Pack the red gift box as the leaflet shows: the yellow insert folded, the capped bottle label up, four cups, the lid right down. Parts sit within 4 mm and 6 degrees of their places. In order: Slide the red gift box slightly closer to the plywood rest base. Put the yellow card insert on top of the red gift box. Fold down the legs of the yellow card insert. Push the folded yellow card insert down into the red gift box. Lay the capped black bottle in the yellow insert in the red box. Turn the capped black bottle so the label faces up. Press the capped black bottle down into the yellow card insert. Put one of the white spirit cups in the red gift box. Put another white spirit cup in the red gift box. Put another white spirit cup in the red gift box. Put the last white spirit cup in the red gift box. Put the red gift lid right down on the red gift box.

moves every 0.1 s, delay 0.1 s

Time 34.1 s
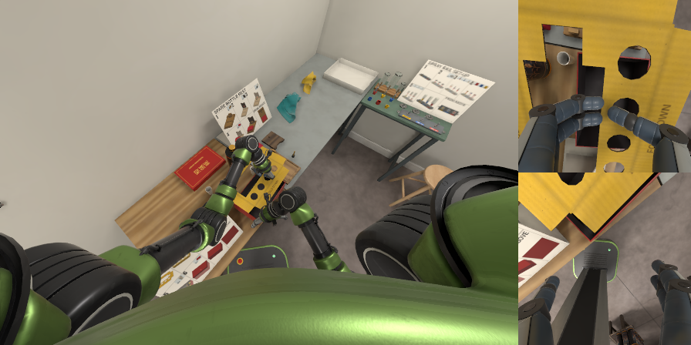C562 R510691294500600500596500529126t500426645i512573646m488573646e567647223 L506699352505600506582500442005t500512629i512491631m488491631e457642278

L513534471495500505500
L507520481497500503500
L503509491
hold
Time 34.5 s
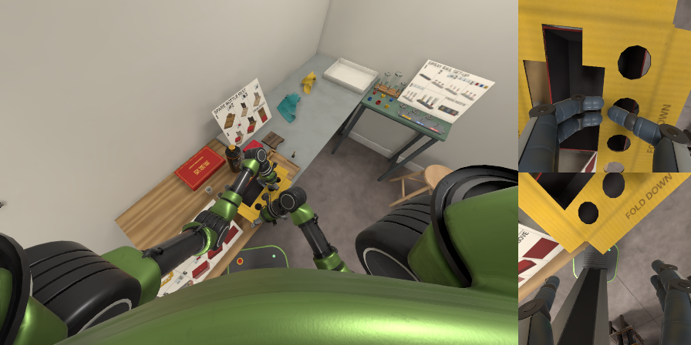C562 R510691294500600500596500529126t500426645i512573646m488573646e567647223 L510709343499600501582501442005t500512629i512491631m488491631e460643275

hold
hold
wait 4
L498500499
hold
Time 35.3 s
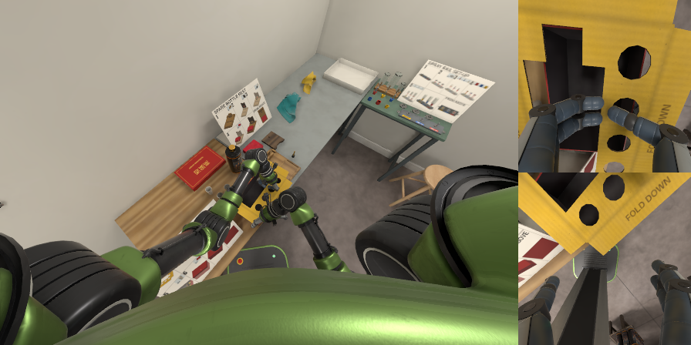C562 R510691294500600500596500529126t500426645i512573646m488573646e567647223 L510710343499600500582501442005t500512629i512491631m488491631e460643275

hold
hold
L499507499
L499515499
L498523499500500499500
